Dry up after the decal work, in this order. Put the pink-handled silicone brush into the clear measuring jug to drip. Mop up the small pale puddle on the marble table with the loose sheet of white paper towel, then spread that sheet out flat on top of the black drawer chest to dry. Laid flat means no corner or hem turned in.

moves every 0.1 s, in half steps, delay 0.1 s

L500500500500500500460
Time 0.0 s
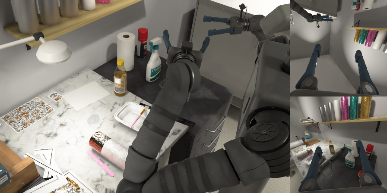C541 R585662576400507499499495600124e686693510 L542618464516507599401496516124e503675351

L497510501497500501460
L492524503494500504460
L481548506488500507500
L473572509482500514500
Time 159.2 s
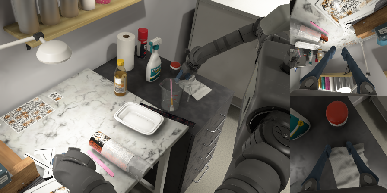C541 R571760594479591537587500549056e651652558 L450693391474571566404476489022e524630289

R477504515500470500500
R476504517500470500506
R479504516500474500500
R480504515501478503500
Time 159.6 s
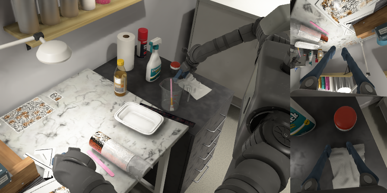C541 R567760596474591533578500563056e650652558 L450693391474571566404476489022e524630289

R486504511501484503500
R493502505
R496492503500496500500
R500478500
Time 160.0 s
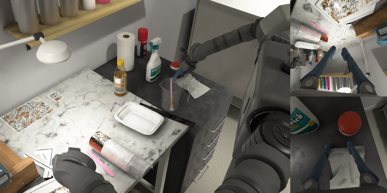C541 R566760597471591531574500568062e650652558 L450693391474571566404476489022e524630289

R499456502
R500438500
R500448500
hold
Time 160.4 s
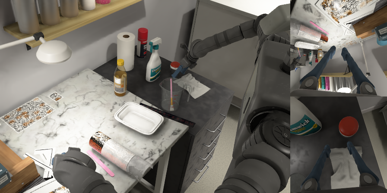C541 R566752598471591531573500568062e651647559 L450693391474571566404476489022e524630289

hold
hold
hold
R508502506500504500540
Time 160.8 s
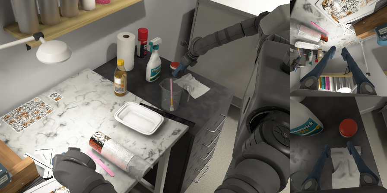C541 R566751597471591531573500568062e652646559 L450693391475571566404476489022e524630289

R517506511500508500540
R528514516500512500540
R532522520500514500540
R526528515500510500537
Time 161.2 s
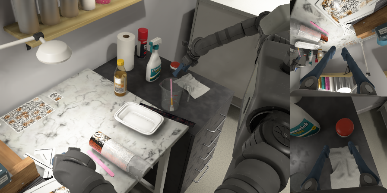C541 R569753600473591533577500564093e652645559 L450693391475571566404476489022e524630289

R515532510500506500500
R507530503
R502524501
hold
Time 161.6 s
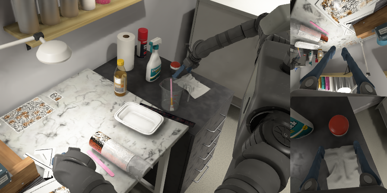C541 R571757601474591533579500562106e652648559 L450693391474571566404476489022e524630289

hold
hold
hold
hold
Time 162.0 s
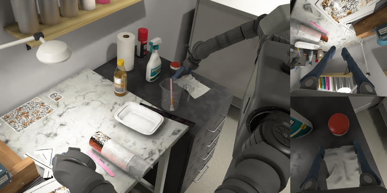C541 R571758601474591533579500562106e651648559 L450693391474571566404476489022e524630289

hold
R500502500
R500508500
R500512500
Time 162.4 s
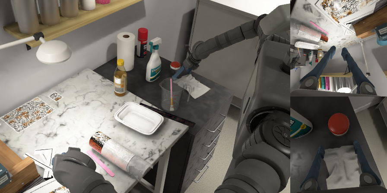C541 R571758601474591533579500562106e651649559 L450693391474571566404476489022e524630289

R500516500
R500516500
R500516500
R500514500
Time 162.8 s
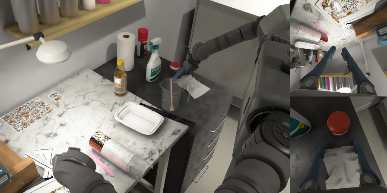C541 R571761601474591533579500562106e651651559 L450693391474571566404476489022e524630289

R500500500
hold
hold
hold
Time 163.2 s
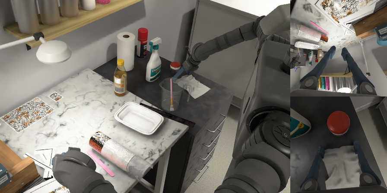C541 R571761601474591533579500562106e651651559 L450693391474571566404476489022e524630289

hold
hold
R497500501
R493500501500498500504
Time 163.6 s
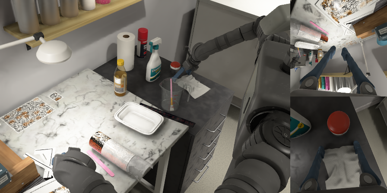C541 R571761601474591533579500562106e651651559 L450693391474571566404476489022e524630289

R488500501500496500500
R485500504
R483500503500494500500
R483500503500494500505
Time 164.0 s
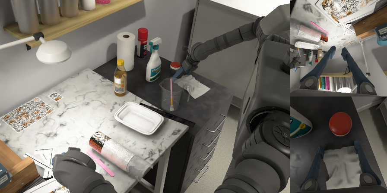C541 R569761601473591533578500563110e650652559 L450693391474571566404476489022e524630289

R484500501
R486500502
R490500502500498500500
R495498502
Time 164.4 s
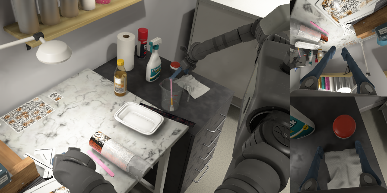C541 R567761601473591532576500565115e649653558 L450693391474571566404476489022e524630289

R499488502
R500474500
R500452500
R500438500
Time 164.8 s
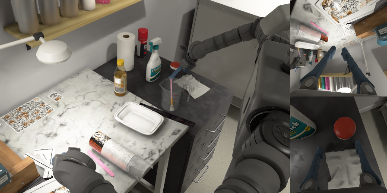C541 R566757602473591532576500565115e650651559 L450693391474571566404476489022e524630289

R500448500
hold
hold
hold
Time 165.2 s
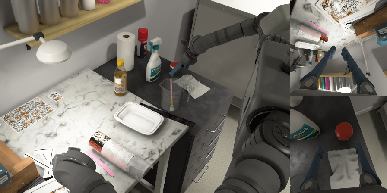C541 R566751602473591532576500565115e651646559 L450693391474571566404476489022e524630289

hold
R501500498499506502460
R504500495497516501460
R508502493496528500460
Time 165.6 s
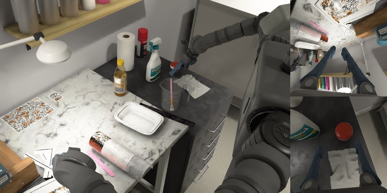C541 R566751602473591532577500564115e651646559 L450693391474571566404476489022e524630289

R512502490494536499500
R514504489494542499461
R514504489493546501500
R515502487493548501500
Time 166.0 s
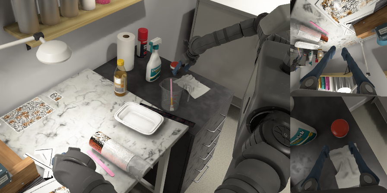C541 R568751600479592534588502547071e651647559 L450693391474571566404476489022e524630289

R515502487493548501500
R515502487493546501500
R515504487493546501500
R515504487493548501500
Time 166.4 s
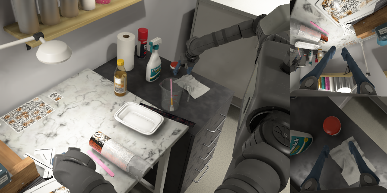C541 R571751598488593535597505522071e650649559 L450693391474571566404476489022e524630289

R515502487492548498500
R515502487492548498500
R515504487491548500500
R515504487493548501500
